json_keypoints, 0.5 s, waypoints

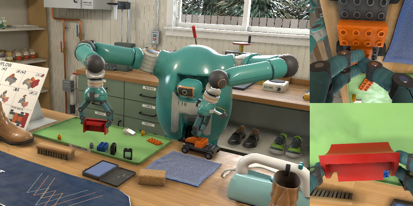R 476 -362 97, 0 0 -100, 4 100 0, 89, tips 0 -55 145, 12 51 147, -12 51 147. L 446 37 79, -11 -29 -95, 93 -36 0, 0, tips 0 3 145, 12 -4 146, -12 -4 146. Base. Camera 1728 71 541, -95 -15 -26, -17 99 4
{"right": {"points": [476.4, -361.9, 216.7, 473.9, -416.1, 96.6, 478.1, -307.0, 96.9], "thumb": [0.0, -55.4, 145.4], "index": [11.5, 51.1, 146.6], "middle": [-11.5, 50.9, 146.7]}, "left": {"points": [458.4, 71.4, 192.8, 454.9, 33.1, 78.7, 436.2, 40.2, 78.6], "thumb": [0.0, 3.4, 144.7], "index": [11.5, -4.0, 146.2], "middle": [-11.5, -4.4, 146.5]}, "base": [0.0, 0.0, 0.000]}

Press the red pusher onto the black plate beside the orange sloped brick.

{"right": {"points": [453.9, -226.6, 226.4, 474.6, -269.5, 106.5, 430.4, -185.8, 106.4], "thumb": [0.0, -22.3, 142.5], "index": [11.5, 25.5, 145.0], "middle": [-11.5, 23.3, 144.6]}, "left": {"points": [458.9, 72.4, 174.9, 455.1, 34.5, 60.6, 436.4, 41.7, 60.6], "thumb": [0.0, -14.3, 133.9], "index": [11.5, 11.3, 138.6], "middle": [-11.5, 11.6, 138.1]}}
